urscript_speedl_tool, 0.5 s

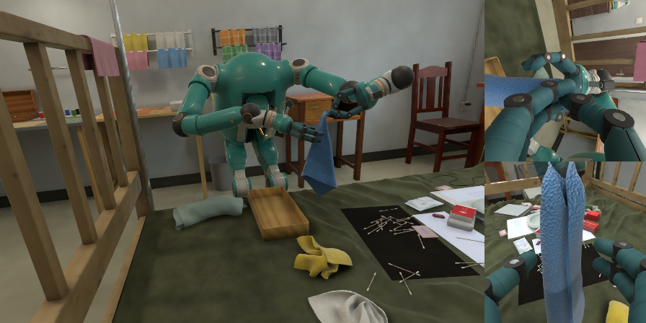R 233 220 885, 92 31 -23, -24 -1 -97, 60, tips 0 -39 145, 12 38 147, -12 38 147. L 279 148 873, -92 38 -8, -39 -91 15, 0, tips 0 0 143, 12 2 145, -12 -5 148. Base. Camera 597, -2 32 95, 100 6 0

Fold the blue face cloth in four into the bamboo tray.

speedl(in_tool([0.003, -0.001, 0.015, 0.00, 0.00, 0.00]), a=5) # right
rq_move(134) # right
set_thumb([0.000, 0.000, 0.000]) # right
set_index([0.000, 0.000, 0.000]) # right
set_middle([0.000, 0.000, 0.000]) # right
speedl(in_tool([0.000, 0.000, 0.000, 0.00, 0.00, 0.00]), a=5) # left
rq_move(255) # left
set_thumb([0.000, 0.000, 0.000]) # left
set_index([0.000, 0.000, 0.000]) # left
set_middle([0.000, 0.000, 0.000]) # left
set_base([0.000, 0.000, 0.000])
